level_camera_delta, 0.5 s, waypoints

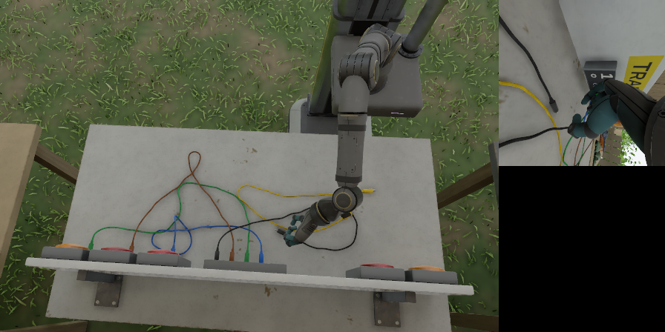R 73 1052 182, -55 79 27, -44 0 -90, 13, tips 14 21 90, 15 56 91, 6 36 62. Base. Camera 1120, -3 94 34, 100 4 0

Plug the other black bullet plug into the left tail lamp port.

R504557482500497500501t500500500i500501501m499500500 B500500500
